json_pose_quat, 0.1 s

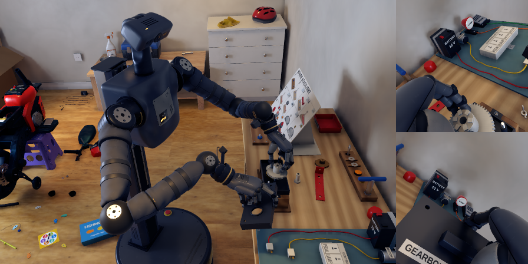R 561 -190 190, 34 3 -94, 93 14 34, 88, tips 15 -2 124, 24 101 125, 6 100 126, -10 43 56, -22 41 51. L 568 44 162, -4 -29 -96, -99 14 0, 23, tips 16 -28 124, 24 -66 125, 6 -67 125, -11 -43 56, -22 -42 51. Base. Camera 744 -943 990, -38 74 -56, 90 42 -6
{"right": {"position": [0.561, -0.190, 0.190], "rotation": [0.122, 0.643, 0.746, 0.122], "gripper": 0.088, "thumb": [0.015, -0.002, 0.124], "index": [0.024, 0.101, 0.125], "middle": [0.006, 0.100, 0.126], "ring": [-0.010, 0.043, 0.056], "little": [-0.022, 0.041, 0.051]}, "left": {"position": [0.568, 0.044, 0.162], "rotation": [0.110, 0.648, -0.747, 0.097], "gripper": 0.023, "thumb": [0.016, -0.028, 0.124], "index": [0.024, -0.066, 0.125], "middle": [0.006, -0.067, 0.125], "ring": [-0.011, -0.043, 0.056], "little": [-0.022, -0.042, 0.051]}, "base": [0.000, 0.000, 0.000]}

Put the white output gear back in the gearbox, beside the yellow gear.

{"right": {"gripper": 0.073, "thumb": [0.018, 0.050, 0.117], "index": [0.022, 0.075, 0.128], "middle": [0.005, 0.073, 0.123], "ring": [-0.011, 0.043, 0.056], "little": [-0.021, 0.041, 0.051]}, "left": {"position": [0.568, 0.044, 0.160], "rotation": [0.108, 0.648, -0.748, 0.097], "gripper": 0.009, "thumb": [0.017, -0.046, 0.119], "index": [0.023, -0.059, 0.123], "middle": [0.006, -0.059, 0.122], "ring": [-0.010, -0.043, 0.056], "little": [-0.021, -0.041, 0.051]}}
